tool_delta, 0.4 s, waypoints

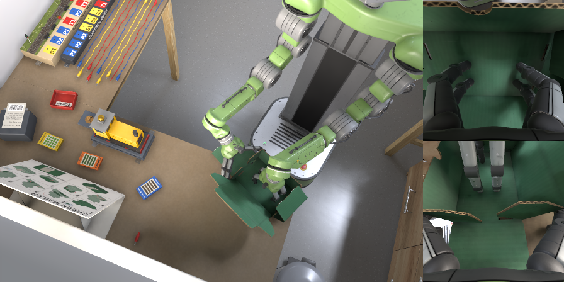R 162 1444 473, 51 67 -54, -73 0 -68, 126, tips 18 -101 127, 18 102 129, -18 102 129, -18 -102 129. L 248 1443 396, -1 100 0, 68 0 -74, 78, tips 18 47 146, 18 -47 147, -18 -46 147, -18 47 147. Base. Camera 2281, 2 92 38, 100 -2 0

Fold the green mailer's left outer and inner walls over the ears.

R500491501500496500500t500500501i500500500m500500500r500500500 L501501509500501500499t500500500i500502501m500499500r500502500 B500500500
